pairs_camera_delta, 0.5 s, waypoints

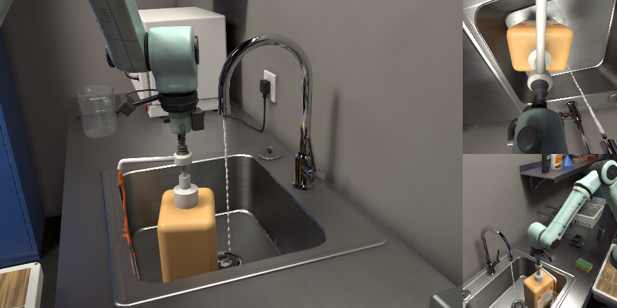R -91 6 811, 3 92 40, -31 -37 87, 40. Camera 485, -3 -92 -40

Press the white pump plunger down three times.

position x=+0 y=+24 z=+8 rotation rx=-0.2 ry=-0.1 rz=+0.1
